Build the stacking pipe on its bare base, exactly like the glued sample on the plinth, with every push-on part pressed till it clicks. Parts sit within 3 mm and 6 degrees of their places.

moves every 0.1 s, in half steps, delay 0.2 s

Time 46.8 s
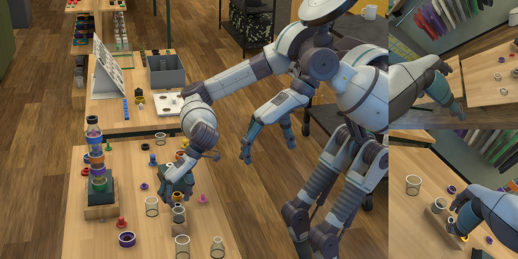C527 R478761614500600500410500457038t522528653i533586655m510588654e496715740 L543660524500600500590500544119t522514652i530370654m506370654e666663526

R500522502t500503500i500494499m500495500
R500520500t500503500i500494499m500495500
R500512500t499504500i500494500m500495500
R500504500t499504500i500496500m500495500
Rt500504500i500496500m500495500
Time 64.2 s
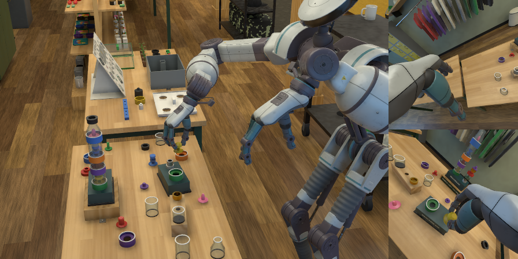C527 R477744689501600500412501452022t521536653i534579654m509578654e516690817 L543661525500600500590500544119t522514652i530370654m506370654e665663526

R496504440
R497514457
R498516477
R499514492
R500510498
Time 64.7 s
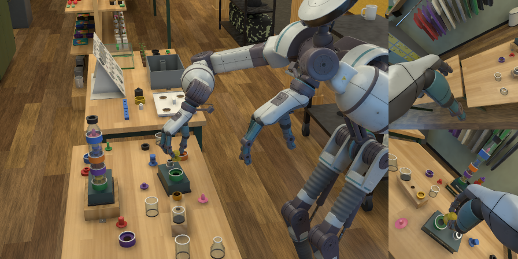C527 R475743670501600500412500452022t521536653i534579654m509578654e506699798 L543660524500600500590500544119t522514652i530370654m506370654e666663526

hold
hold
hold
hold
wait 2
R500510500502500500500
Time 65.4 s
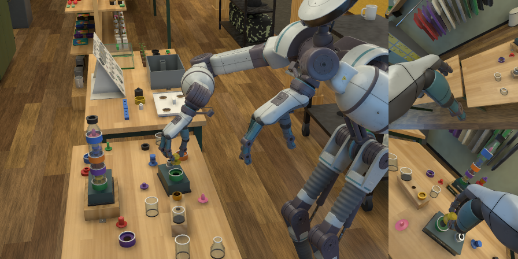C527 R475745669500600500412500452022t521536653i534579654m509578654e505700797 L543660525500600500590500544119t522514652i530370654m506370654e666663526

R500520500e498502498
R500530500e502504500
R500534502502500502500
R500536500
R500532500
R500524500
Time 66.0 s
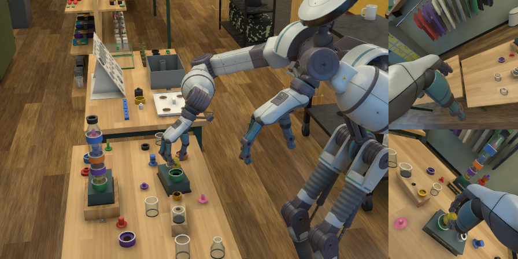C527 R475751669500600501412500452022t521536653i534579654m509578654e506701797 L543660524500600500590500544119t522514652i530370654m506370654e666663526

R500520500
R500514500
R500510500
R500510500
R500510500
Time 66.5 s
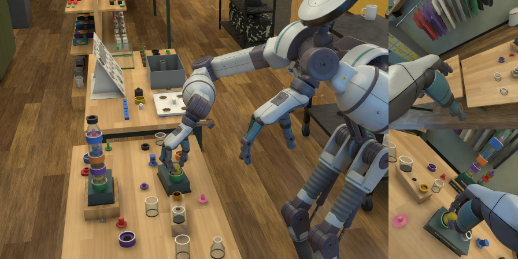C527 R475757669499600501412500452022t521536653i534579654m509578654e507704797 L543660525500600500590500544119t522514652i530370654m506370654e666663526

R500506500
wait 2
Rt500506499i500499500m500496499
Rt500502500m500499500
R500498500t500499500i500501500m500501500
hold
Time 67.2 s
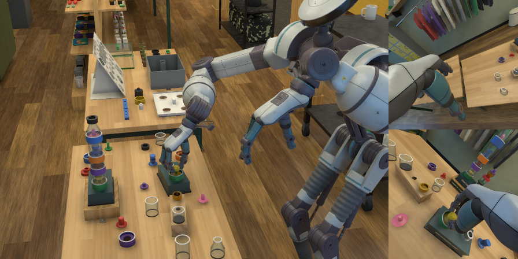C527 R475759669499600501412500452022t521536653i534579654m509578655e507705797 L543660525500600500590500544119t522514652i530370654m506370654e666663526

Rt500499500i500501500m500501500
Rt500499500i500501500m500501500
R500492500t500497500i500503500m500503500
R500482500t500494500i500507500m500508500
R498466498t500491500i500510500m500510500
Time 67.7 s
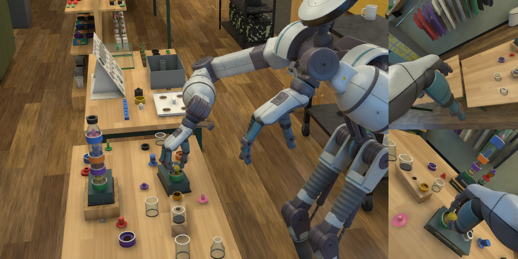C527 R475759669499600501412500452026t521534654i534581655m509580655e507705797 L543660525500600500590500544119t522514652i530370654m506370654e666663526

R497456493500498500500t500490500i500511500m500512500e487480494
R488458476500494500500t500489500i500511500m500511500e481482480
R479470458500488498500t500489500i500511500m500511500e478494464
R467482433500482498500t500490500i500510500m500510500e471500444
R460494416500478500500i500505500e467504431
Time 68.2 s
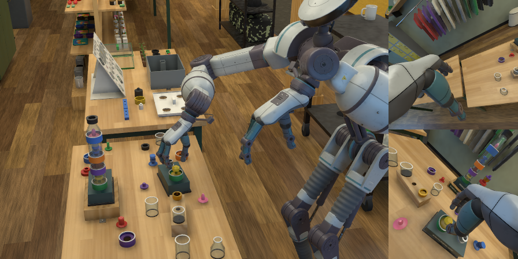C527 R474750667499600501413500450051t521523654i534594655m509594655e505702795 L544660525500600500590500544119t522514652i530370654m506370654e666663526

R454500405498476500500i500502500e469506422
R452506400498474500500e472508416
R452514400498474500500e476508415
R454522405498476500500e480510415
R460534418498478502500e486512427
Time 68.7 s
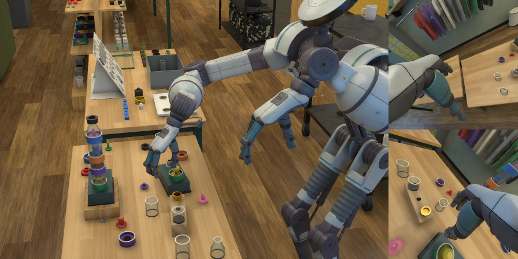C527 R463749645500600501425501434070t521513654i534603655m509603655e497703776 L543660524500600500590500544119t522514652i530370654m506370654e666663526

R467542433498482502500
R477546457498488502500
R488544476498494502500
R495536491
R499522496498498500500
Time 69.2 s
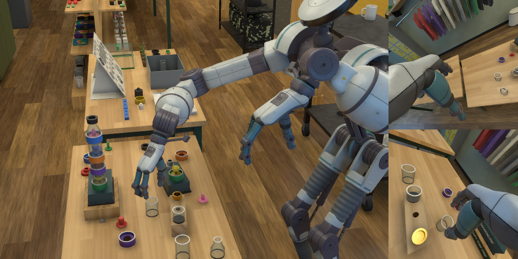C527 R453757625501600501438501421070t521513654i534603655m509604655e494706757 L543661524500600500590500544119t522514652i530370654m506370654e666663526

R500510500
hold
hold
hold
hold
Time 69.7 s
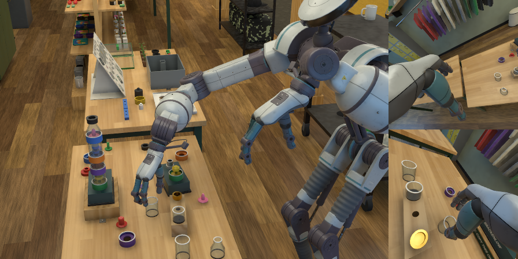C527 R453763624501600500440500420070t521513654i534603655m509604655e495708756 L543660525500600500590500544119t522514652i530370654m506370654e666663526

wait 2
R499506506t500503500i500496500m500496500
R500512512t500505500i500495500m500495500
R502518514i500495500m500495500
R502522511t500504500i500495500m500494500
R501528506t500503500i500495500m500494500
R500528502t500504500i500495500m500494500
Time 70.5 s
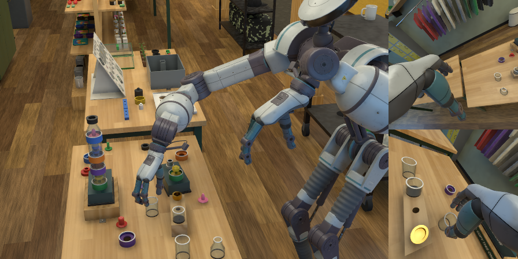C527 R453765626501600500440500420061t521517654i534598655m509599655e495709758 L543660525500600500590500544119t522514652i530370654m506370654e666663526

R500522500t500504500i500495500m500494500
R500514498t500504500i500495500m500494500
R500508500t500505500i500495500m500494500
Rt500505500i500495500m500494500
R500500500t500500499i500495500m500499500
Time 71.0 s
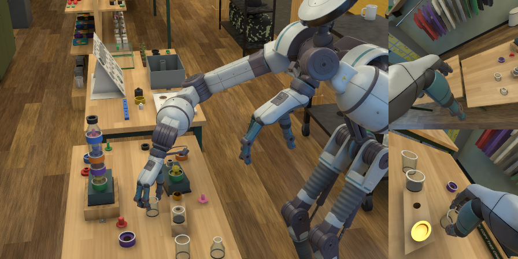C527 R453771626501600500440500420047t521522654i534590655m509589655e497712758 L543660524500600500590500544119t522514652i530370654m506370654e666663526

Ri500495500m500500499
Rt500505499i500499500m500497499
Rt501512499i499498499m500495498
Rt501516498i499497499m500493498
Ri499495499
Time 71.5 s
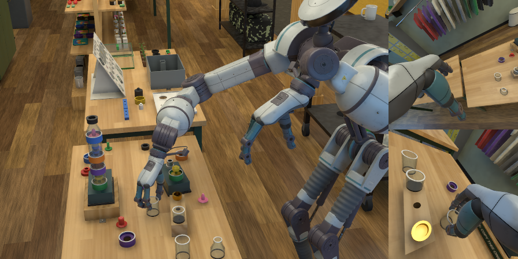C527 R453771626500600500440500420044t521522653i534586655m509587655e497712758 L543660525500600500590500544119t522514652i530370654m506370654e666663526

R500498500m499493498
R500492500
R500482500e493486503
R502466502
R503452507500502500500
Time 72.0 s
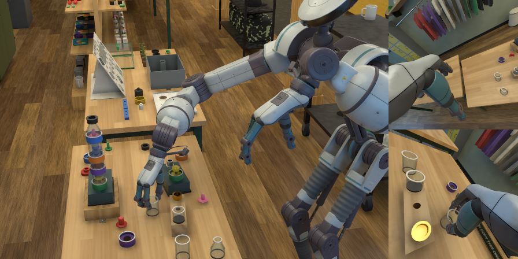C527 R453770626501600500440500420042t522525653i534587655m509587655e497712758 L543660525500600500590500544119t522514652i530370654m506370654e666663526

R507434517500506500500
R513424531500510500500
R522422549502514500500e496466546
R532426562502518500500e500466557
R538436576500522500500e508472568
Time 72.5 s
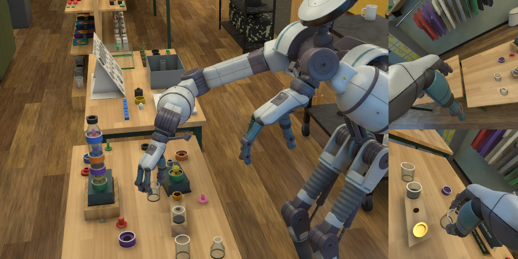C527 R455755631500600500436500424042t522525653i534587655m509587655e495706763 L543660524500600500590500544119t522514652i530370654m506370654e666663526

R542448584500524498500e514478573
R543458589500524498500e519482574
R542464586502524498500e520480571
R539474578502524498500e520480562 L500500500
R535484569502522498500
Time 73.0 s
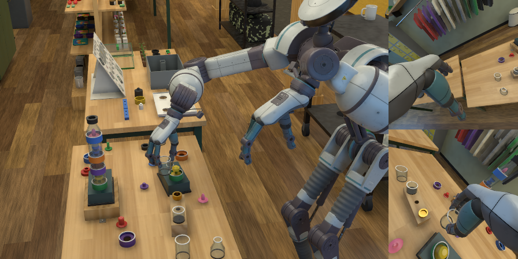C527 R466739652500600499421499438042t522525653i534587655m509587655e498700781 L543660525500600500590500544119t522514652i530370654m506370654e666663526

R527498555502516498500
R521510540502512498500
R512518522
R505518509
hold
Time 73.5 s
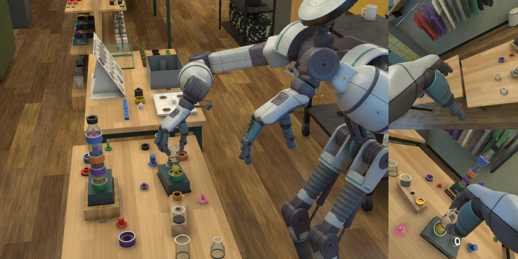C527 R473738667500600500413500452042t522525653i534587655m509587655e503697794 L544660525500600500590500544119t522514652i530370654m506370654e666663526

R500502502
hold
hold
hold
Rt499512498m500492498
hold
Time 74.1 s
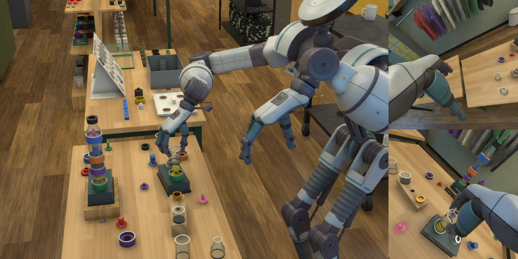C527 R474739668500600500413500452042t522525653i534587655m509587655e504697796 L544660525500600500590500544119t522514652i530370654m506370654e666663526

hold
R502510500
R502522500498500500500
R502532500
R502534502
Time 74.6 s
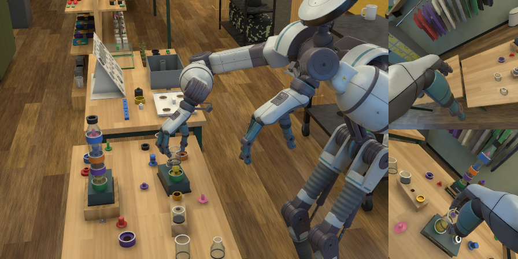C527 R474741668500600500413500451042t521525653i534586655m509587655e504697796 L544660525500600500590500544119t522514652i530370654m506370654e666663526

R502536502498500502500
R502532500e505508505
R502526500
R500518500
R500514500
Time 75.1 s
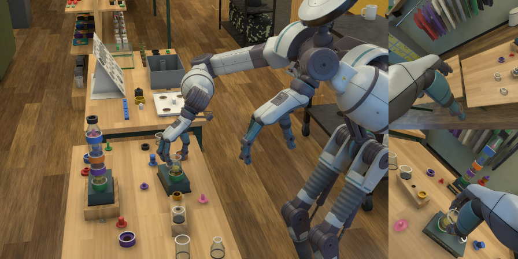C527 R474750668500600499413499452042t520525653i534586655m509587655e506701797 L544661525500600500590500544119t522514652i530370654m506370654e666663526

R500514500
R500512500
R500512500t501512498
hold
R500504500
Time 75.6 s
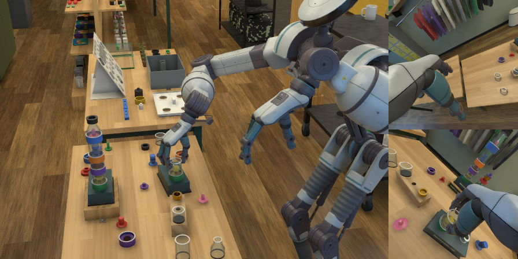C527 R474753668500600499413499452042t520525653i534586655m509587655e506702797 L543660525500600500590500544119t522514652i530370654m506370654e666663526

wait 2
Rt501516497i499493498m500491497
Rt502526494i499488497m500486495
R500504500t503533492i498484496m499483494
R500508500t503534491m499483494
R500514500i498484496m499482494
R500524500t504534491
R500534500
R500542500
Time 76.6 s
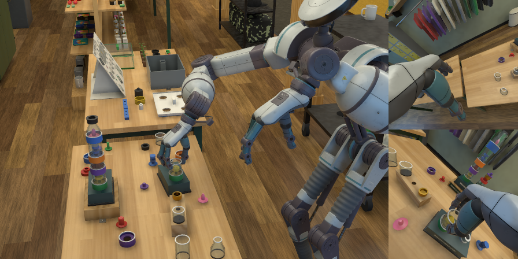C527 R474754668499600498413499452040t521525653i534585654m508586654e507703797 L544660525500600500590500544119t522514652i530370654m506370654e666663526

R500542500
hold
hold
hold
R500528500t503527494i499489497m500488497
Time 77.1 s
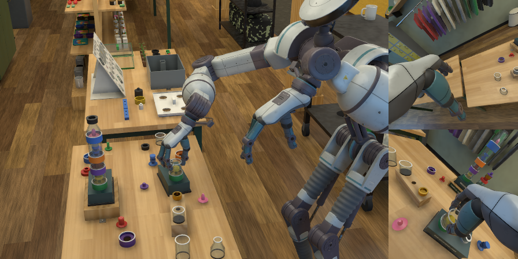C527 R474756668499600498413498452040t520524653i534584654m508585653e507704797 L544660525500600500590500544119t522514652i530370654m506370654e666663526

R500522500t501509499i499496499m500496499
R500514500t500499500i500501500m500499500
R502508500m500501500
Ri500501500
R502502500t500500499i500501500m500501500
R500498500t500498500i500503500m500503500e498490500
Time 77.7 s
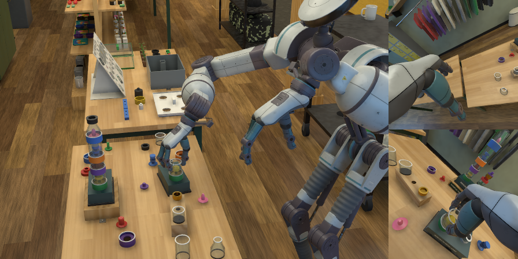C527 R474756668499600499412499452043t520522653i534585654m508586653e507704797 L544661525500600500590500544119t522514652i530370654m506370654e666663526

R500494500t500494500i500509500m500508500
R500488500t501492500i499514500m501513500
R502484500t501494500i500511500m501510501
R500468500t501498500
R499456496
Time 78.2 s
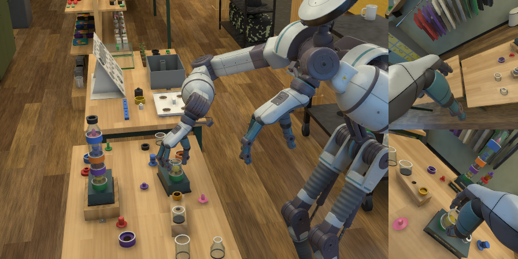C527 R474755668500600499413499452057t520517653i534595654m508595653e507703797 L544660525500600500590500544119t522514652i530370654m506370654e666663526

R501456482500498498500t500501500
R503464462500494498500
R505478438502492500500
R506488418502490500500e467510423
R509498402500486500500e467512411
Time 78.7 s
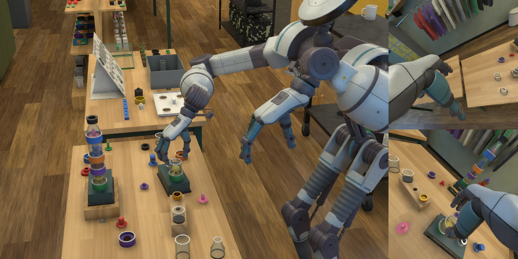C527 R475745665500600499413500450065t521515653i534600654m509600654e504701793 L544660525500600500590500544119t522514652i530370654m506370654e666663526

R508504394500484500500e470516405
R509506392500484500500e474518402
R509504392500484502500e481514401
R511506392500484502500e485512402
R509506392500486500500e489510403
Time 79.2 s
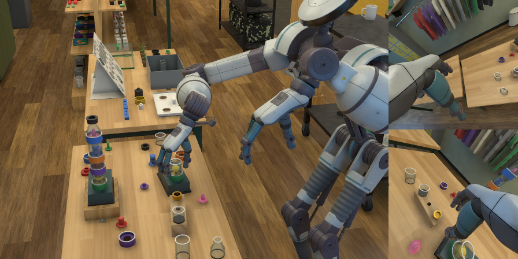C527 R476744639501600500420500440065t521515653i534600654m509600654e496704770 L543660525500600500590500544119t522514652i530370654m506370654e666663526

R508508394500486500500e492508405
R508508398498484502500e495506410
R508514408498486502500e500506421
R507516424498490502500e503506434
R506522444498492502500
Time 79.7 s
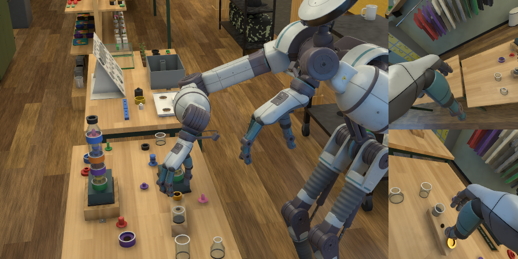C527 R479746610501600501430501429065t521515653i534600654m509600654e493706743 L543660524500600500590500544119t522514652i530370654m506370654e666663526

R503528462500494500500
R500526480
R499518492
R500510500498500502500
hold
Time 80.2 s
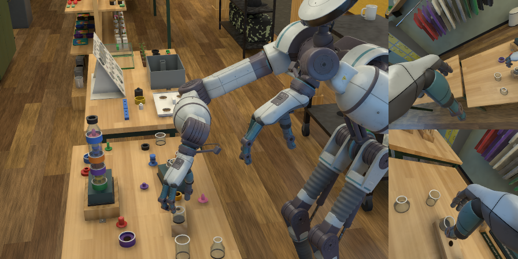C527 R480752596501600501435501424065t521515653i534600654m509600654e494708730 L544660524500600500590500544119t522514652i530370654m506370654e666663526

hold
hold
hold
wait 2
R501504504t500504500i500496500m500497500
R501510508t500505500i500495500m500495500
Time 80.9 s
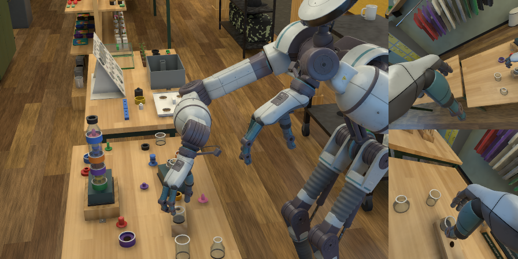C527 R480753596500600500435500424065t521515653i534600654m509600654e494709731 L543660524500600500590500544119t522514652i530370654m506370654e666663526

R498518510t500505500m500495500
R498524510t500504500i500496500m500495500
R499528506t500504500i500496500m500495500
R500528502i500496500m500495500
R500522500t500503500i500496500m500495500
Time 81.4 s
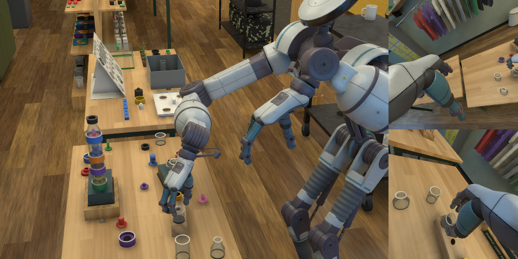C527 R479757598500600500435500424053t521521653i534595654m509594654e495711733 L543660525500600500590500544119t522514652i530370654m506370654e666663526

R500516500t500504500i500496500m500495500
Ri500496500m500495500
Rt500504500i500496500m500495500
Rt500504500i500496500m500495500
Rt500499500i500496500m500501500
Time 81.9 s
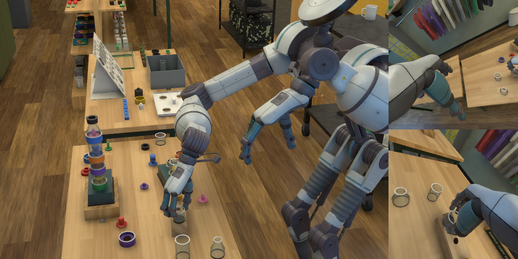C527 R479761598500600500435500424042t521526653i534588654m509586654e496713733 L543660525500600500590500544119t522514652i530370654m506370654e666663526

hold
Ri500496501
hold
Rt500503500i499500500m500498500
Rt500506499i499500499m500497499
R500494500
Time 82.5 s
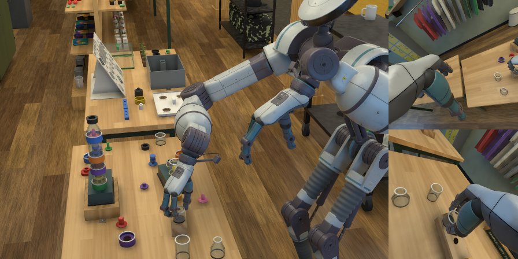C527 R479761598500600500435500424040t521525653i534584655m509587655e496713733 L543660525500600500590500544119t522514652i530370654m506370654e666663526

R500484502t500506499i500498499m500497499e492486501
R500466502i500497499m500496499
R499452506t500506499i500496499
R498440522500502500500t500507499
R494438544500506500500
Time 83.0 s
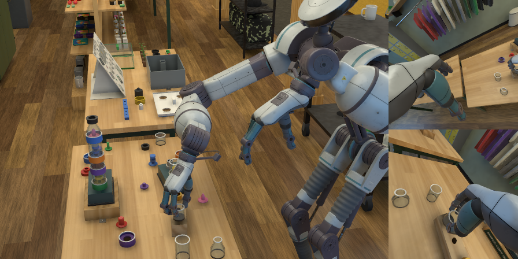C527 R479758599500600500435500424038t521527653i534584654m509586654e495711733 L543661525500600500590500544119t522514652i530370654m506370654e666663526

R491442565500508498500t500508499m500496499e488472557
R487452585500508498500t500509499m500495499e489472573
R485460597500510500500t501510499i499496500e495478584
R486470601500512498500e503482590
R484476603502512498500i499496499e507480590
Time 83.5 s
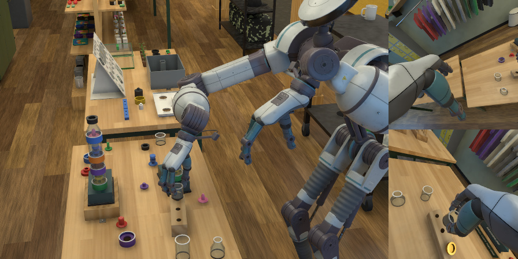C527 R478743612500600500431499428037t521527653i534583654m509586654e492705745 L544660524500600500590500544119t522514652i530370654m506370654e666663526

R484478603502512498500m499494498e510480593
R486480603502512498500e514482594
R486480603500512500500e518478595
R484480605500512500500e524476598
R484480605502512498500e526472594
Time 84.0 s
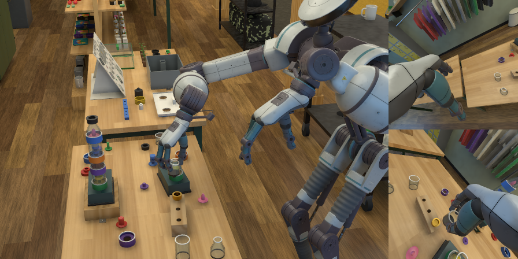C527 R474736639500600500423500436036t522528653i533583654m509585654e494700770 L544661524500600500590500544119t522514652i530370654m506370654e666663526

R486480605502512498500e531470591
R486482603502512498500e535468591
R486488601500512500500e541468592
R485494599500510500500
R487510587502508498500
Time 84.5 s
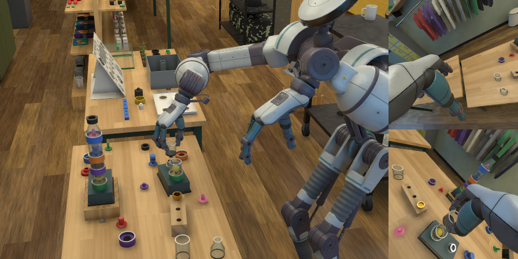C527 R470731667500600500417500445036t522528653i533583654m509585654e502693796 L543660525500600500590500544119t522514652i530370654m506370654e666663526

R490520571502508498500
R494530548500506500500t499509498
R495536528500504500500
R498530512
R499520504
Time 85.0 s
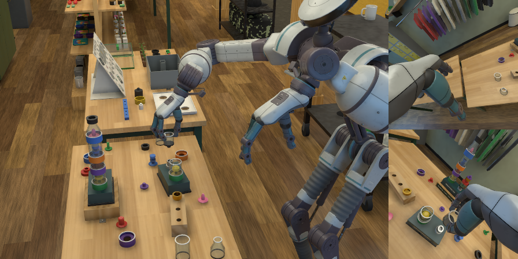C527 R467733688500600500413500451036t521528653i533583654m509585654e513687814 L544660525500600500590500544119t522514652i530370654m506370654e666663526

R500508500
hold
hold
hold
hold
hold
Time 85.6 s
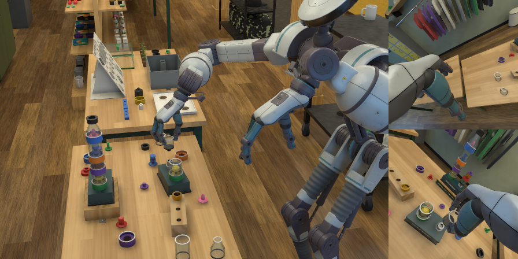C527 R467738689500600500412500452036t521528653i533583654m509585654e514688815 L543660525500600500590500544119t522514652i530370654m506370654e666663526

hold
R502510498502500500500
R502520498504500501500
R502530498504500503500
R502536498e501508496
R502538498
R502532500502500500500
R502526502
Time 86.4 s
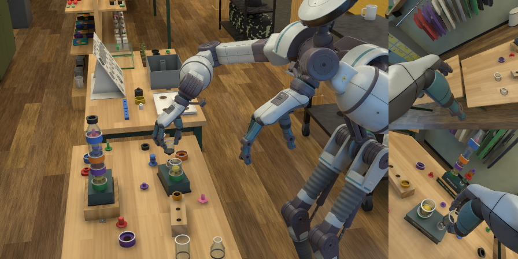C527 R468744689499600502412500452036t521528653i533583654m509585654e514690814 L543661524500600500590500544119t522514652i530370654m506370654e666663526

R500518500
R500516500
R500514500
R500514500
R500512500
